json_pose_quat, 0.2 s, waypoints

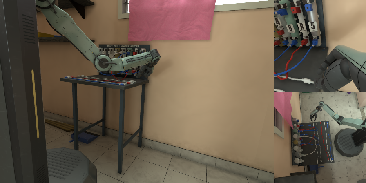R 592 -378 776, 17 65 -74, 97 -25 0, 3, tips 19 40 148, 21 72 150, 8 53 89, -13 48 80. Base. Camera -565 -648 887, 95 23 -20, 24 -97 5
{"arm": {"position": [0.592, -0.378, 0.776], "rotation": [0.220, -0.736, -0.573, -0.284], "gripper": 0.003, "thumb": [0.019, 0.040, 0.148], "index": [0.021, 0.072, 0.150], "middle": [0.008, 0.053, 0.089], "ring": [-0.013, 0.048, 0.080]}, "base": [0.000, 0.000, 0.000]}

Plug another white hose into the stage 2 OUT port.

{"arm": {"position": [0.598, -0.356, 0.769], "rotation": [0.220, -0.736, -0.574, -0.284], "gripper": 0.000, "thumb": [0.020, 0.043, 0.148], "index": [0.022, 0.068, 0.150], "middle": [0.008, 0.053, 0.090]}}
